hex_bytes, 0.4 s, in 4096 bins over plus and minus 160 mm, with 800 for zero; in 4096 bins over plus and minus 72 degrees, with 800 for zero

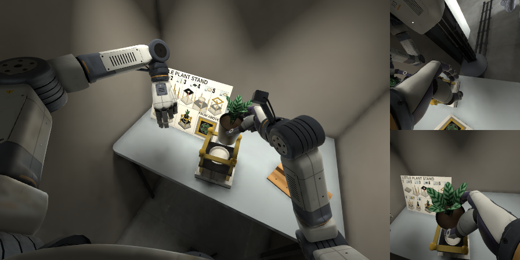R 130 380 364, -58 73 35, 52 0 85, 75, tips 14 2 124, 24 93 125, 6 90 125, -10 40 59, -19 38 58. L -118 420 424, 0 100 0, -23 0 97, 36, tips 15 -22 124, 24 -72 125, 6 -72 125, -10 -40 66, -21 -39 60. Base. Camera 1499, 0 75 66, 100 0 0

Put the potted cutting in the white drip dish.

7BF78D93E8C180E731600800800800800800800800800800800800800800800800800800800800800800A0B800800800800800800800800800800800800800800800800800800
